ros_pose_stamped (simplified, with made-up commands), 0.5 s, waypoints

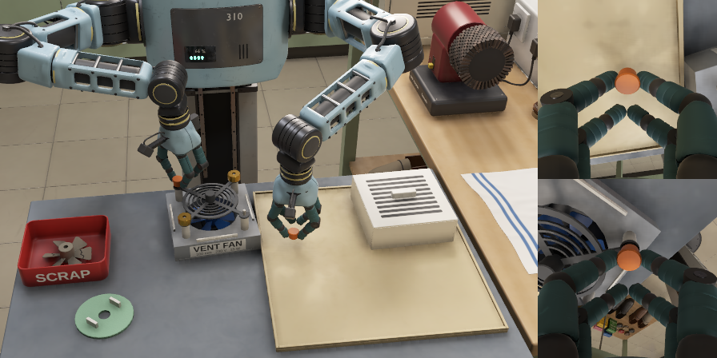R 363 -93 95, -4 8 -100, -78 -63 -2, 15, tips 19 -15 131, 19 17 131, -19 9 128, -19 -7 128. L 502 112 54, -8 2 -100, -29 -96 0, 13, tips 19 15 131, 19 -15 131, -19 -9 129, -19 8 128. Base. Camera 1542 -82 977, -79 11 -61, 13 99 0
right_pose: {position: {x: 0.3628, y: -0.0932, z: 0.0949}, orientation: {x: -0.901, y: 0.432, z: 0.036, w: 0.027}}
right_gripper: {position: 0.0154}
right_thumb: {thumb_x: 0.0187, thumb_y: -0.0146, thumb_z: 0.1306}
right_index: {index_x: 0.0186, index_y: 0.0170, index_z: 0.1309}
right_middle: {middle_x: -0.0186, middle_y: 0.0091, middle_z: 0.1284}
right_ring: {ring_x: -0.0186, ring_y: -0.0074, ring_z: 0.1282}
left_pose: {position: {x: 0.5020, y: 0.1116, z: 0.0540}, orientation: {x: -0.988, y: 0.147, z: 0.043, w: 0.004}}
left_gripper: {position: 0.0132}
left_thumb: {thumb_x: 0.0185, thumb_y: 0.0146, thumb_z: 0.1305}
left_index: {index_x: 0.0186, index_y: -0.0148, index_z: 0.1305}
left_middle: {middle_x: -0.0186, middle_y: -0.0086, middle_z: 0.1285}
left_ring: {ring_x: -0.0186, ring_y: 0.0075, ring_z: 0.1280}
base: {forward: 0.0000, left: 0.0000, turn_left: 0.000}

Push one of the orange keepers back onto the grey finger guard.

right_pose: {position: {x: 0.3620, y: -0.0947, z: 0.1024}, orientation: {x: -0.901, y: 0.432, z: 0.037, w: 0.023}}
right_gripper: {position: 0.0319}
right_thumb: {thumb_x: 0.0187, thumb_y: -0.0235, thumb_z: 0.1309}
right_index: {index_x: 0.0186, index_y: 0.0247, index_z: 0.1307}
right_middle: {middle_x: -0.0186, middle_y: 0.0208, middle_z: 0.1304}
right_ring: {ring_x: -0.0186, ring_y: -0.0201, ring_z: 0.1302}
left_pose: {position: {x: 0.5019, y: 0.1117, z: 0.0540}, orientation: {x: -0.988, y: 0.147, z: 0.043, w: 0.004}}
left_gripper: {position: 0.0000}
left_thumb: {thumb_x: 0.0185, thumb_y: 0.0103, thumb_z: 0.1293}
left_index: {index_x: 0.0186, index_y: -0.0077, index_z: 0.1283}
left_middle: {middle_x: -0.0186, middle_y: -0.0088, middle_z: 0.1286}
left_ring: {ring_x: -0.0186, ring_y: 0.0080, ring_z: 0.1277}
